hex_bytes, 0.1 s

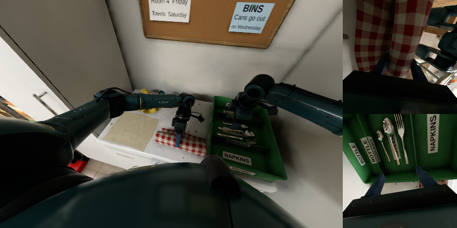R 285 424 343, 8 98 20, -29 21 -93, 83. L 36 532 284, -14 85 -51, -24 -53 -82, 57. Base. Camera 581, 0 75 66, 100 0 0

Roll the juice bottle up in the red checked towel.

8008008008008008003DF8017DB80B800800800914800800800
